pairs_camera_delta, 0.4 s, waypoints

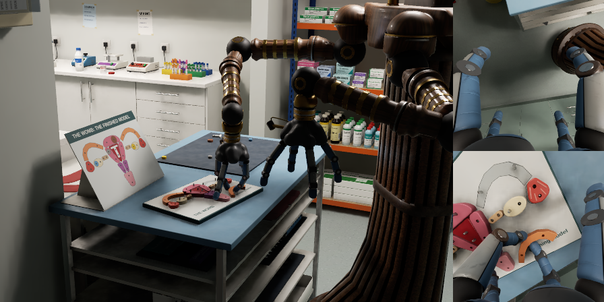R 20 135 2133, -1 96 29, 90 13 -42, 14, tips 0 -17 179, 139 0 164, 0 17 178, -133 0 168. L 216 81 1625, -1 96 29, -16 -28 95, 195, tips 0 110 179, 110 0 179, 0 -110 179, -110 0 179. Base. Camera 774, 1 -96 -29

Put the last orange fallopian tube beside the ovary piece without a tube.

R: position x=-3 y=-29 z=-5 rotation rx=+0.0 ry=+0.7 rz=+0.2 grip=-14 thumb thumb_x=+0 thumb_y=+4 thumb_z=-2 index index_x=-7 index_y=+0 index_z=+5 middle middle_x=+0 middle_y=-6 middle_z=-2 ring ring_x=-1 ring_y=+0 ring_z=-2 | base forward=+0 left=+0 turn_left=+0.0
